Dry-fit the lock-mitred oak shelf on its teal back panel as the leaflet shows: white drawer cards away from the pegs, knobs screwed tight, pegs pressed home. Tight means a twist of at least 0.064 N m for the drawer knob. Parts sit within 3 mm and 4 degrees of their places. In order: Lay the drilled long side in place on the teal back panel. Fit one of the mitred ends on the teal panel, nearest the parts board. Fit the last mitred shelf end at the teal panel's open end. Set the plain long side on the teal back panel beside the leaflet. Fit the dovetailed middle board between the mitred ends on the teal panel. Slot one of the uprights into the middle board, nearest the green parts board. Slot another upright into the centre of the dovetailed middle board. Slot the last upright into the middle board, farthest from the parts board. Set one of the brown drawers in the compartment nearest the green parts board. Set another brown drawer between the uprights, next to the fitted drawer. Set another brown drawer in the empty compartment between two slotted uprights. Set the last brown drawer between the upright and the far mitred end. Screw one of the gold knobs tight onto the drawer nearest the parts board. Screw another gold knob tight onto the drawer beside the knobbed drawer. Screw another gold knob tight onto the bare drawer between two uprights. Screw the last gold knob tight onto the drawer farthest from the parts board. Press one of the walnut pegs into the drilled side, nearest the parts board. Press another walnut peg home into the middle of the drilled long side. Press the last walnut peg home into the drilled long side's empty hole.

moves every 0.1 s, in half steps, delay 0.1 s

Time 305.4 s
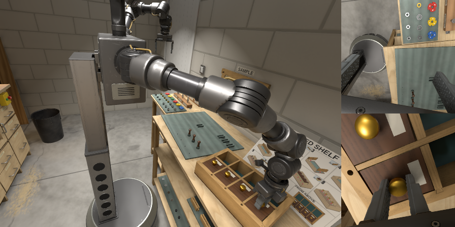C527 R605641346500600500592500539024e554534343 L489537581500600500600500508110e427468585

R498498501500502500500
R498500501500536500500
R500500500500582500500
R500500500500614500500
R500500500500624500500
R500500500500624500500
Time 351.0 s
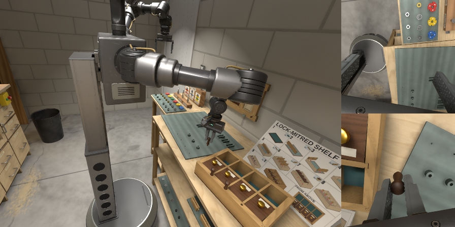C527 R567625422500600500416500555018e565530367 L489537581500600500600500508110e427467586

R529480385500498500500
R529486385
R529488385498498501500
R530486386
R530486386499498498500
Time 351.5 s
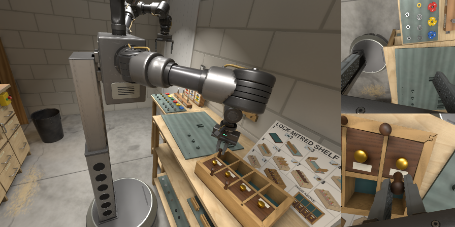C527 R574621394500600500415499553018e554527343 L489537581500600500600500508110e427467586

R529486387499498498500
R529486385
R529490387500498500500
R528498390e461496463
R526508399
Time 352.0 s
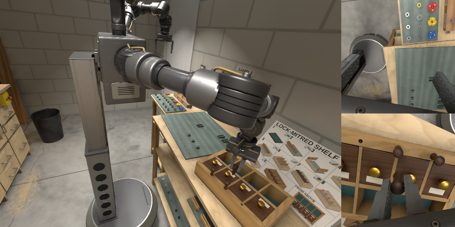C527 R581618369500600501415500552018e541527327 L489537581500600500600500508110e427467586

R525520411499498498500
R517542438
R511558462
R503560483
R501550494
